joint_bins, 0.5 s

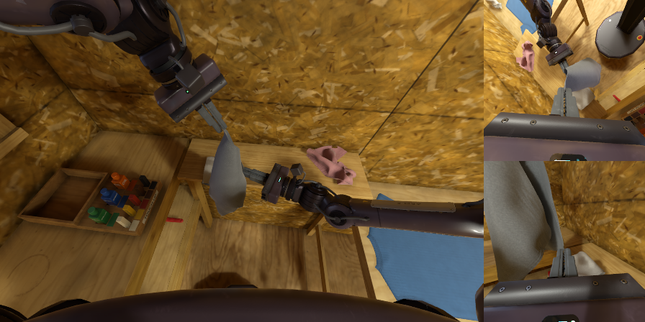R joints 64 56 -114 109 30 14 60, 478 -10 1143, 44 90 -5, 90 -44 0, 2. L joints 147 39 -121 116 -47 41 29, 442 53 1369, 8 -41 -91, -47 79 -40, 2. Torso joints 931. Base. Head 0 52. Camera 139 6 1635, 61 0 -79, 0 -100 0

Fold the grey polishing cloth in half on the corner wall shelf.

128 122 130 122 126 126 131 0 126 129 123 123 128 129 121 1 128 89 118 93 128 128
